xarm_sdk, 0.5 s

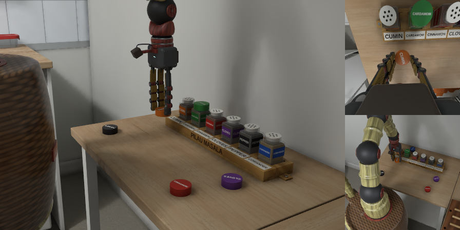R 474 320 92, 1 1 -100, 37 -93 0, 47. Base. Camera 325 -761 416, 16 94 -31, 99 -16 1
arm.set_servo_cartesian([474.4, 320.0, 92.4, -179.8, -0.8, 21.6])
arm.set_gripper_position(300)
base.move(0.0, 0.0, 0.0)

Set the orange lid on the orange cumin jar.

arm.set_servo_cartesian([541.1, 368.7, 139.1, -179.9, -0.3, 21.5])
arm.set_gripper_position(277)
